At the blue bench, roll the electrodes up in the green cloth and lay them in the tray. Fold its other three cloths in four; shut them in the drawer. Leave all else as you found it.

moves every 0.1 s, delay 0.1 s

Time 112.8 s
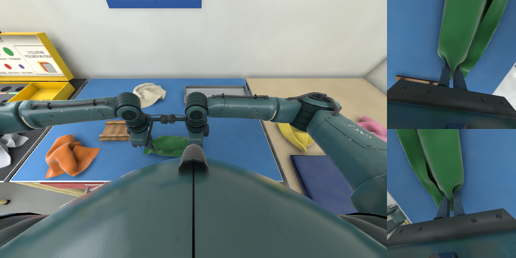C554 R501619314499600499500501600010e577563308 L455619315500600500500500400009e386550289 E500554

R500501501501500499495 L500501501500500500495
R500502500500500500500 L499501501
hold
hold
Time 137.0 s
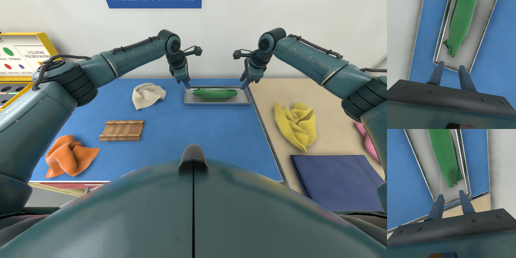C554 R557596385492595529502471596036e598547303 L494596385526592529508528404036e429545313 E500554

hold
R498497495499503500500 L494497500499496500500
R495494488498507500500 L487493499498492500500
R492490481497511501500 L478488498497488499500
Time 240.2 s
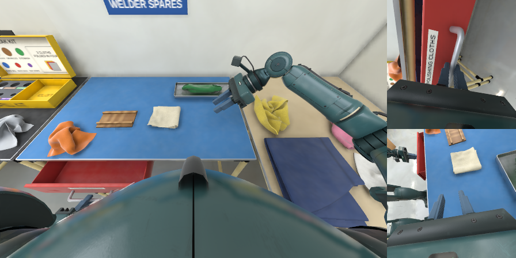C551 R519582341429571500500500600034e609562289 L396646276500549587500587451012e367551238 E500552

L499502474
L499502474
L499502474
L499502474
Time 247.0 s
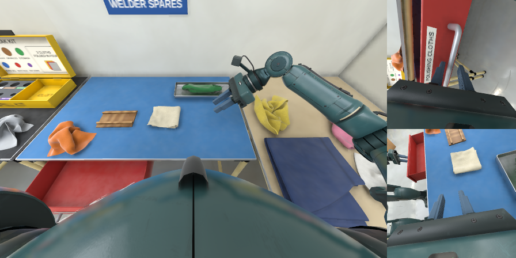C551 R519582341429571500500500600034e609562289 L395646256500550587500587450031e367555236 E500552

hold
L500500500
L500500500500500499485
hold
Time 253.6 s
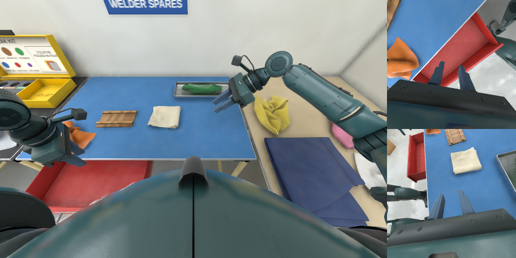C551 R519582341429571500500500600034e609562289 L413594295498600503554503416034e391481252 E500552

L511494501e491508498
Le496503499
hold
hold
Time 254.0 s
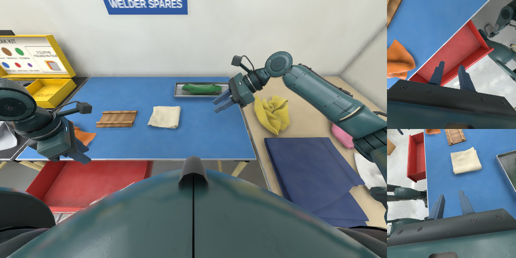C551 R519582341429571500500500600034e609562289 L417592296500600500557500418034e387485251 E500552

Le495505497
Le484517492
L500500501e475527489
Le473533489
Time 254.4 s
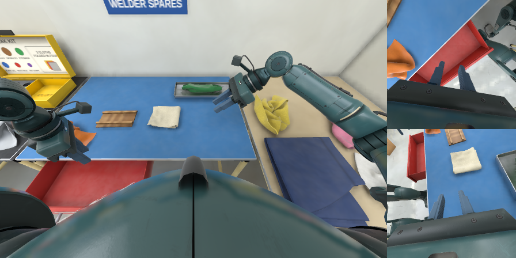C551 R519582341429571500500500600034e609562289 L417592296500600500557500418034e384488249 E500552

Le476535490
Le478537490
Le479540491
Le482541493
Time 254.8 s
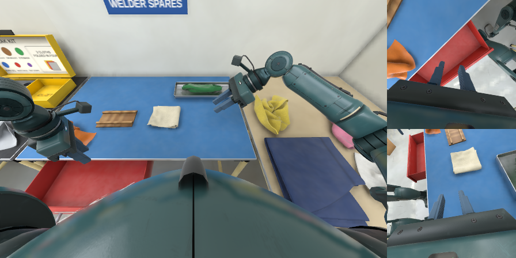C551 R519582341429571500500500600034e609562289 L417592296500600500557500418034e374503245 E500552

Le485542494
Le488543495
Le491542496
L499500500e494539497
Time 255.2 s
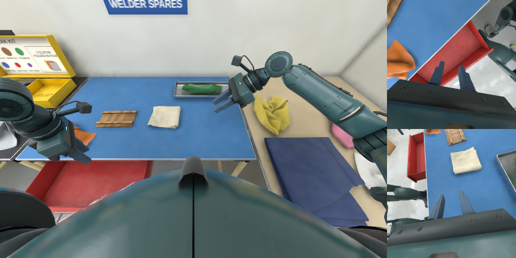C551 R519582341429571500500500600034e609562289 L417592296500600500557500418034e367521242 E500552

Le496532498
L500500500500500500500e498521500
Re500500500 Le499512500
Re500498500 Le500505500
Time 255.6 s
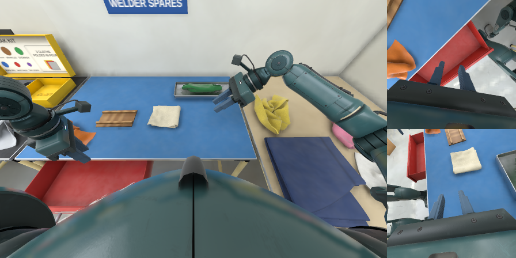C551 R519581341429571500500500600034e609562289 L417591296500600500557500418034e365535241 E500552

Re500499499 Le500503499
hold
hold
hold
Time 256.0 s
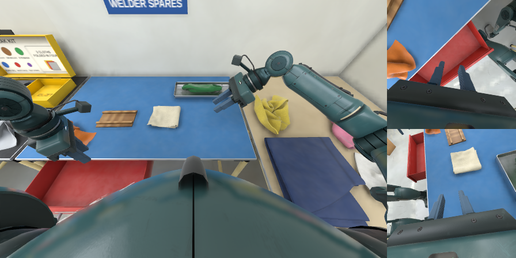C551 R519582341429571500500500600034e609562289 L417592296500600500557500418034e365536241 E500552

hold
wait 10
L506500507500497500500e502527513
L513500516500494500500e505537527
L523500527500491500500e509531544
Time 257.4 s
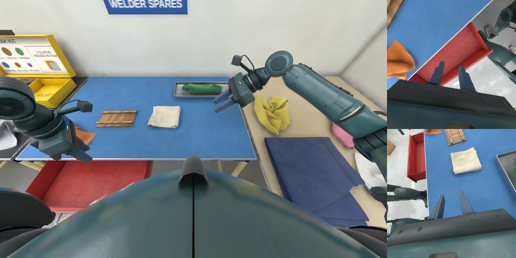C551 R519582341429571500500500600034e609562289 L418592298501600500560500420034e365540242 E500552

L528500533500489501500e513510554
L532500537500487501500e514489556
L533499539500486501500e517473556
L535500541501485500500e523479555
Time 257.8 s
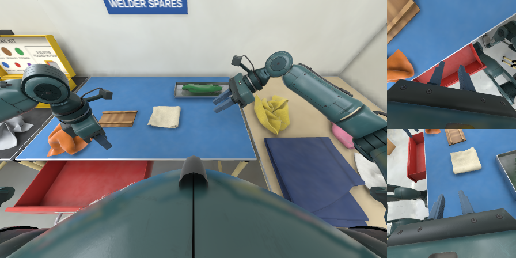C551 R519582341429571500500500600034e609562289 L429592310501600499571499429034e370547260 E500552

L534500540501485500500
L532501536500486500500
L529502533500487500500
L530502533501487500500
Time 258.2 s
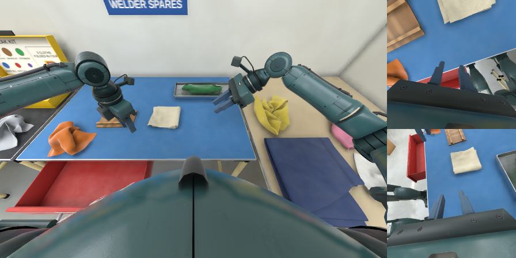C551 R519583341429571500500500600034e609562289 L444593328500600499585500448034e383543286 E500552

L531502532501487500500
L531503532501488501500
L530505532501488502500e533495528
L529507532501488502500e535494526
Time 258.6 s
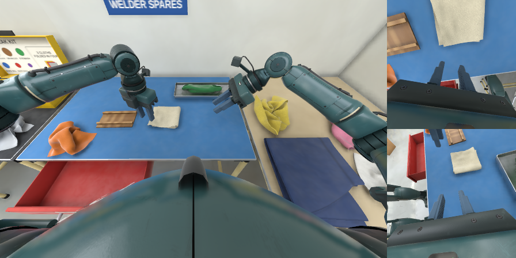C551 R519583341429571500500500600034e609562289 L456594340498600500593501463034e393544296 E500552

L529509532501488502500e538499524
L530512531501488502500
L530513531502488502500
L527513528502489502500
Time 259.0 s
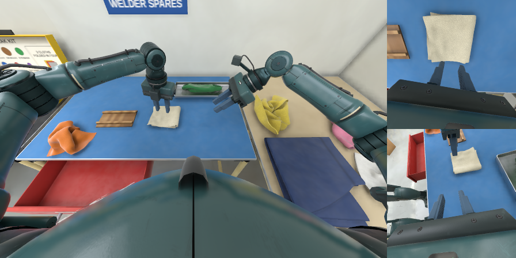C551 R519582341429571500500500600034e609562289 L468598354495600500598505481034e410543307 E500552

L523512523501490502500
L517510517501493502500
L512507512501495501500
L506503507
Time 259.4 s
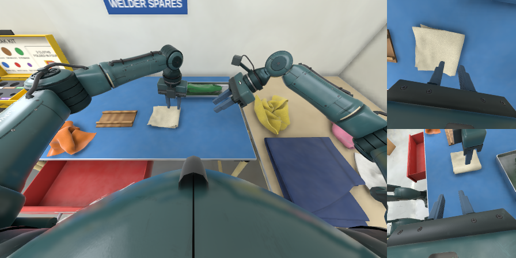C551 R519582341429571500500500600034e609562289 L478603363491600500599509494034e427545312 E500552

hold
hold
hold
L500505500
L500511500
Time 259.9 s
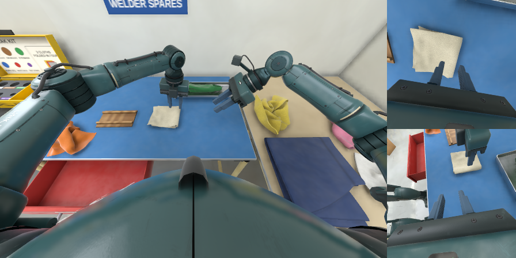C551 R519582341429571500500500600034e609562289 L478603364491600501600509495034e428545312 E500552

L501517499500499500500
L501520499
L500520500500499500500
L500517500500499500500
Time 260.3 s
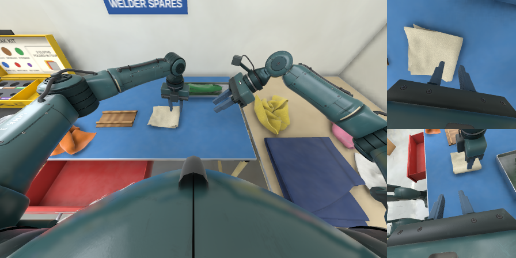C551 R519582341429571500500500600034e609562289 L478610364491600501600509496034e429549312 E500552

L500513500500499500500
L500509500500499500500
hold
L500501500
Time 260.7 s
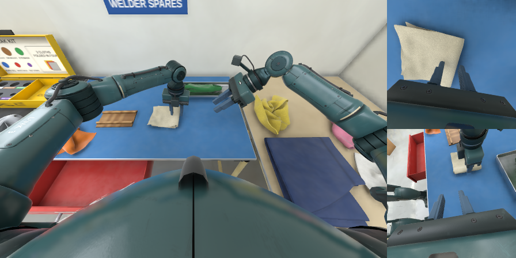C551 R519582341429571500500500600034e609562289 L478615364491600500600509497034e430551312 E500552

hold
hold
L500502500
L500505500
L500506500
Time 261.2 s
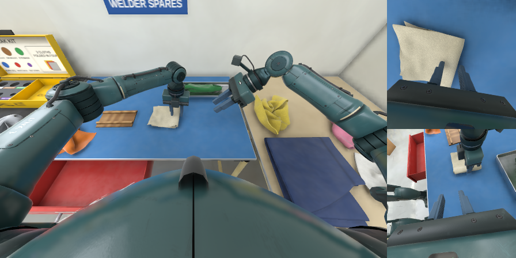C551 R519582341429571500500500600034e609562289 L478616364491600500600509497034e430552312 E500552

L500505500
L500505500
L500505500e501499500
L500504500
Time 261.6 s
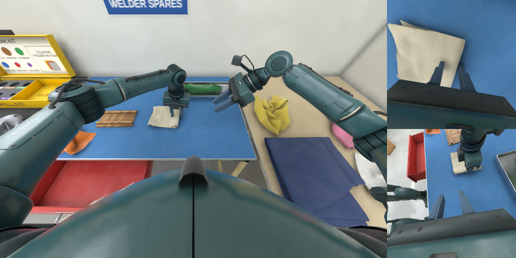C551 R519582341429571500500500600034e609562289 L478619364491600500600509497034e430553312 E500552

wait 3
L500501500
L500502500
hold
L500502499
hold
L500502499500500500503
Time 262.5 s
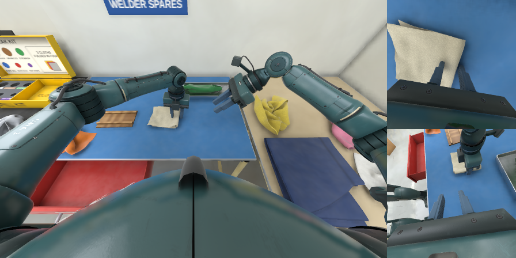C551 R519582341429571500500500600034e609562289 L478619364491600501600509498034e430553312 E500552

L500502499500500500503
L500502500499500500503
L500502500499500500496
hold
L499502500500500500490
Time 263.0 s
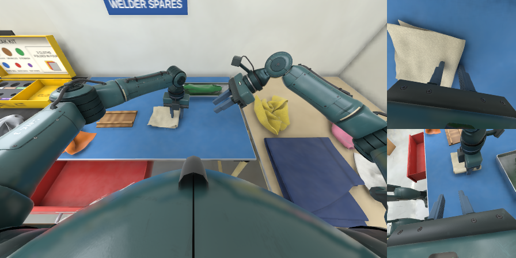C551 R519582341429571500500500600034e609562289 L478620364492600500600508498031e431553312 E500552

L498501499
L498501499500500500490
L498502500500500500490
L498502500500500500495
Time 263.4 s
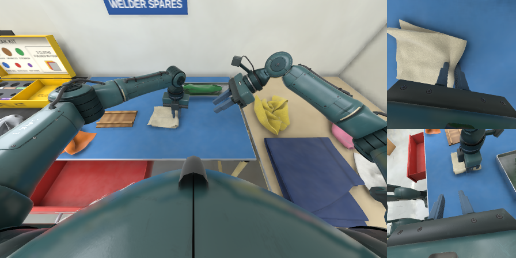C551 R519582341429571500500500600034e609562289 L478619364491600500600509498015e430553312 E500552

L497502500
L496502500500500500494
L496502500
L495503501500500500495
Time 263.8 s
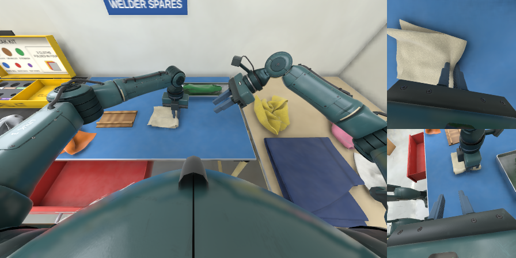C551 R519582341429571500500500600034e609562289 L477619364492600500600508497011e429553311 E500552

L496503501500500501495
L496503501500499501495
hold
hold
hold
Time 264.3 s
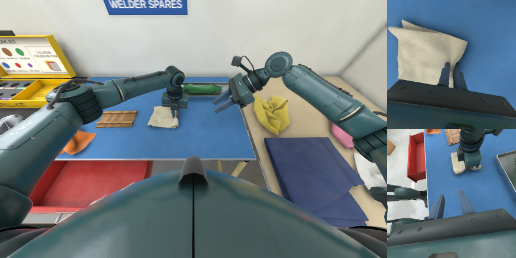C551 R519582341429571500500500600034e609562289 L477619364492600501600508498010e429553311 E500552

L496500500
L495497500
L496493501
L498488500
L498486500
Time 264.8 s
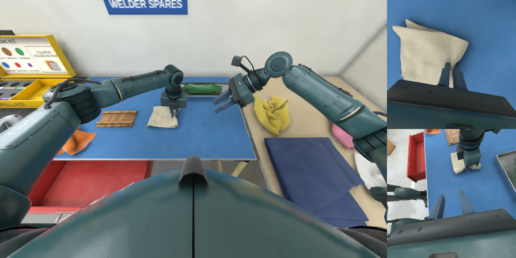C551 R519582341429571500500500600034e609562289 L476618364491600500600509498010e428552311 E500552

L497487500
L497489500
L498490500
L499492500
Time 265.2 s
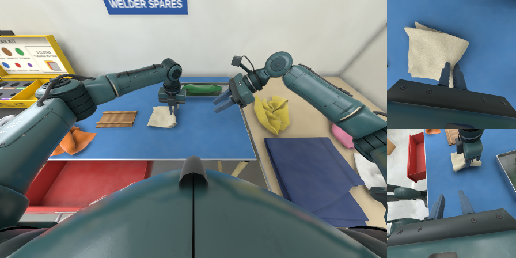C551 R519582341429571500500500600034e609562289 L474612364491600500600509498010e426550311 E500552

L499494500
hold
hold
hold
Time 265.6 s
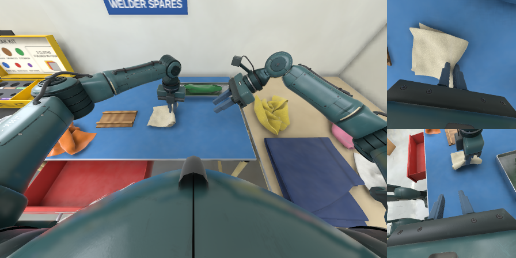C551 R519582341429571500500500600034e609562289 L474610364491600500600509498010e425549311 E500552

hold
L498493500500500499500
L495486500500500498500
L492478500500499497500
L489474499499499496500e484486497
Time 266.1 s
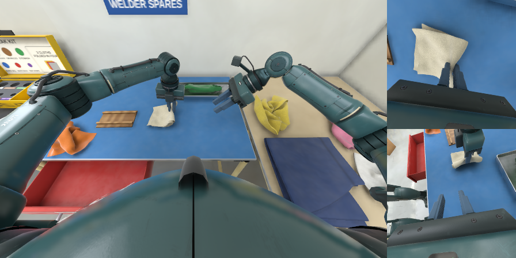C551 R519582341429571500500500600034e609562289 L473607364493600501600507498010e424548311 E500552

L487471499499499495500
L485472498500499496500
L484474497500499496500
L482475496500499496500
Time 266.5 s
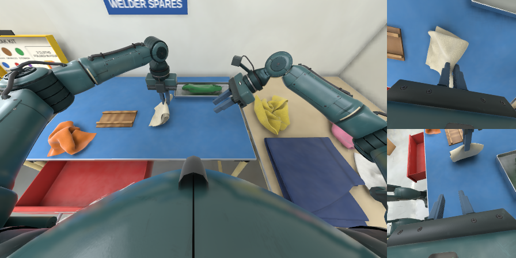C551 R519582341429571500500500600034e609562289 L467594363499600501600501500010e414541309 E500552

L480474494499500496500
L478475491499500497500
L477478489500500497500
L477482488500500497500
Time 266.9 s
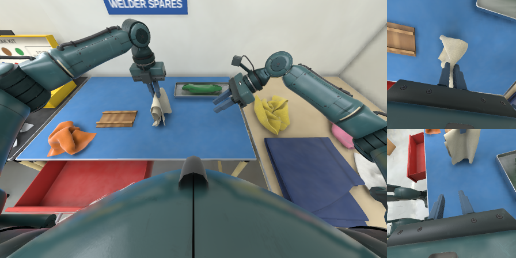C551 R519582341429571500500500600034e609562289 L459584360504600500600496500010e407539305 E500552

L479488486499500496500
L480494485499500496500
L481498482500500496500e474499481
L482498479500500496500
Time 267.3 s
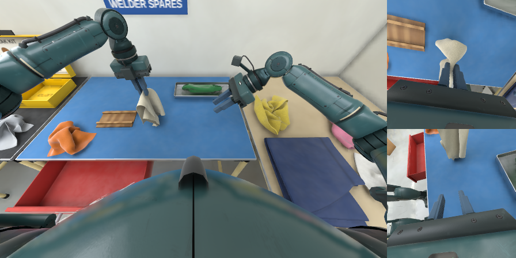C551 R519582341429571500500500600034e609562289 L450579355510599500599490500010e397538299 E500552

L482498476500500496500
L483499474499500496500
L483499472499500496500
L484499471500500496500
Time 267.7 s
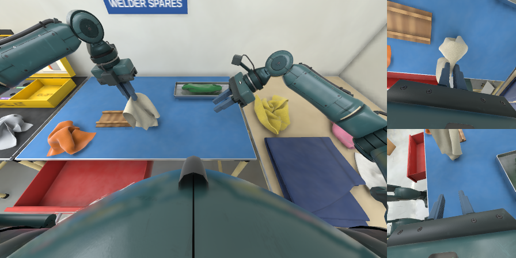C551 R519582341429571500500500600034e609562289 L442577343517599500599483500010e383538286 E500552

L484500470500500496500
L484499469499501496500
L484499470499501496500
L485500470499500496500
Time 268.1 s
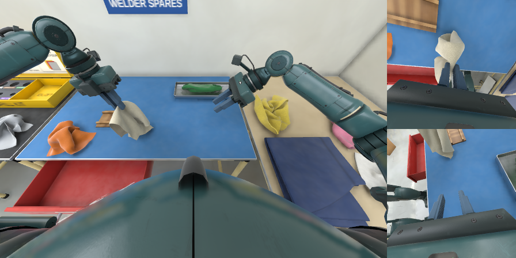C551 R519582341429571500500500600034e609562289 L436577332522598500598478500010e376539276 E500552

L486500472500500495500
L486500472500500494500
L487501472499500494500
L487502472499500494500
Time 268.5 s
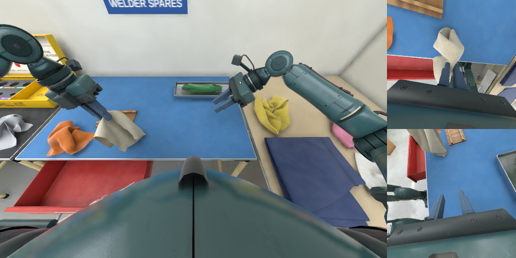C551 R519582341429571500500500600034e609562289 L430577319529596501596471500010e369539261 E500552

L488504473500500494500
L487504472500500494500
L488504471499500494500
L488505471499500494500
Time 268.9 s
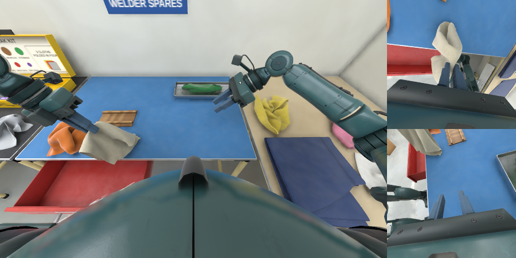C551 R519582341429571500500500600034e609562289 L424578307537593501593463500010e366537243 E500552

L489506471500500495500
L489506472500500495500
L490506474500501495500
L492506477500501495500
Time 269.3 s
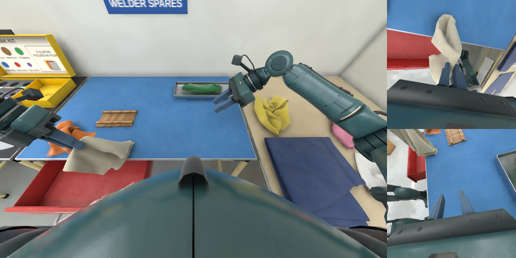C551 R519582341429571500500500600034e609562289 L420581295545589501589455500010e366532226 E500552

L494504483500500496500
L496503488e504500486
L498502494499500499500
hold
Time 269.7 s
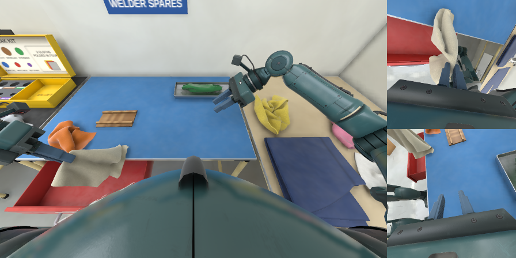C551 R519582341429571500500500600034e609562289 L417583287550587500587450500010e369531215 E500552

hold
L500500500
hold
hold
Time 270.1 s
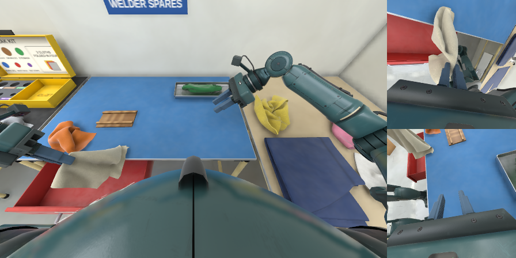C551 R519582341429571500500500600034e609562289 L417583287550586500586450500010e369531215 E500552

hold
hold
hold
R500500500500500501500 L500492504
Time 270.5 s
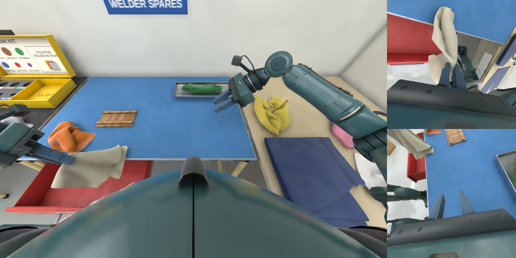C551 R519582341429571500500500600034e609562289 L417583287550586500586450500010e369531215 E500552

R499500500500500502500 L502484509
R499501499500500503500 L505475516
R498501499500500504500 L507469520
R498501499500500504500 L509468522
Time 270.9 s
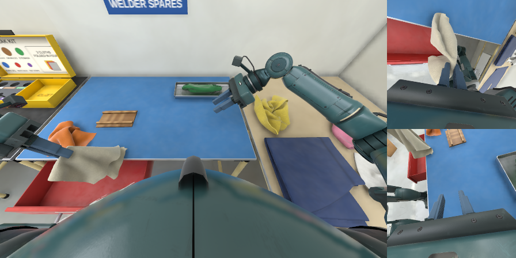C551 R519582341427569500500500600034e610563288 L418577291550587500587450500010e367532219 E500552

R499502499500500504503 L511469522
R499502499500500505500 L513471522
R498501499500500505500 L514472522
R498501499500500504500 L516474523500500499500
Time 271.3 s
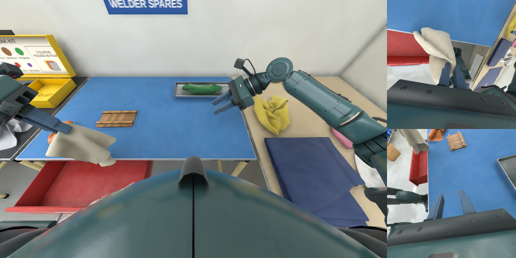C551 R518583340423564500500500600037e610565287 L422563300550587500587450500010e365534233 E500552

R498501500501500504500 L518476523500500498500
R499502499500500505500 L522476523501500497500
R499502499500500505500 L525477523501500497500
R498501499500500504500 L527478524500500497500e510497538
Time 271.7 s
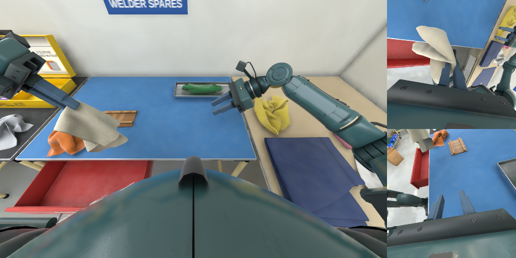C551 R517583340419559500500500600037e611567285 L430553310552585500585448500010e366536250 E500552

R498501499500500504500 L528480524500500497500
R498501499500500505500 L529483522500500497500
R499502499500500505503 L531485522500500496500
R498501499500500504500 L531487522501500496500
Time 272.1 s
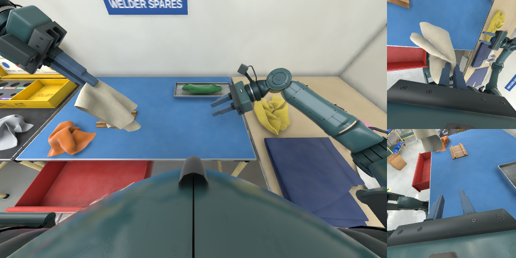C551 R516584340415553500500500600037e611569283 L442544320556583499583444500010e372534267 E500552

R498501498500500504500 L531489521501500496500
R498501499500500505500 L533491519500500496500
R499501499500500505500 L534492519500499496500e518494525
R499501499500500504500 L532493517501500496500
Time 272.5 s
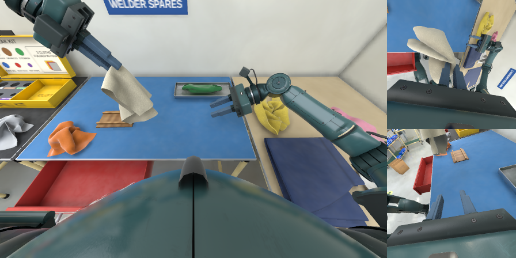C551 R516585339412547500500500600040e611572281 L455540329560580499580440500010e379533281 E500552

R499501499500500503500 L528494514501500497500
R498501499500500502500 L521497510500500498500
R499501499500500502500 L515499507500500498500
L508500504
